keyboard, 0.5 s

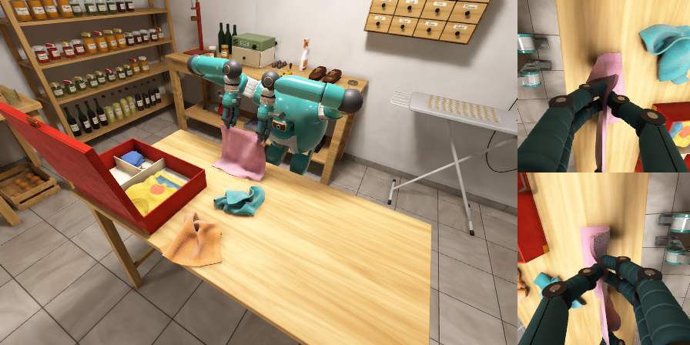R -107 528 981, -8 99 -15, 51 17 84, 0, tips 0 -7 146, 12 4 146, -12 4 147. L 41 536 894, -8 99 -14, -50 -17 -85, 0, tips 0 7 146, 12 -3 148, -12 -4 147. Base. Camera 714, 3 63 78, 100 -5 0

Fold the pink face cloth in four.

R> d12 f36 w21 i4 l2 L> d13 f36 w21 i4 l2
